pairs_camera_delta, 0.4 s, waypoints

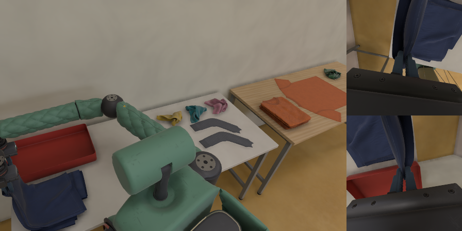R -769 233 1065, -11 77 63, -87 23 -44, 8. L -702 318 974, -11 77 63, 87 -23 44, 8. Base. Camera 1990, 9 -76 -65

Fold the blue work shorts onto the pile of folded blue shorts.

R: position x=+35 y=+4 z=+30 rotation rx=-1.9 ry=-2.9 rz=+3.0 grip=-2 | L: position x=+34 y=+5 z=+31 rotation rx=-2.0 ry=-2.9 rz=+3.2 grip=-3 | base forward=+0 left=+0 turn_left=+0.0
